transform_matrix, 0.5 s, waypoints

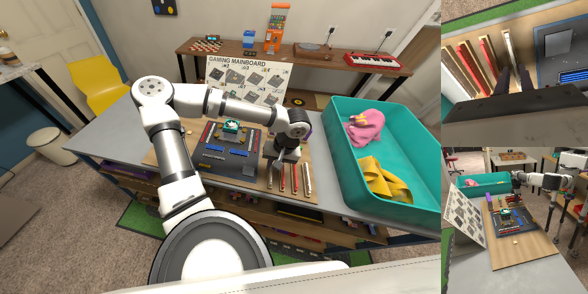R 521 -244 879, 0 0 -100, 35 94 0, 21. Base. Camera 246 -9 1369, 63 -7 -77, -11 -99 0
matrix: -0.936 0.352 -0.004 0.521 0.352 0.936 -0.001 -0.244 0.004 -0.002 -1.000 0.879; gripper: 0.021
base: 0.000 0.000 0.000

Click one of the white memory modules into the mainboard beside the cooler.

matrix: -0.938 0.345 -0.001 0.521 0.345 0.938 0.006 -0.244 0.003 0.006 -1.000 0.867; gripper: 0.000
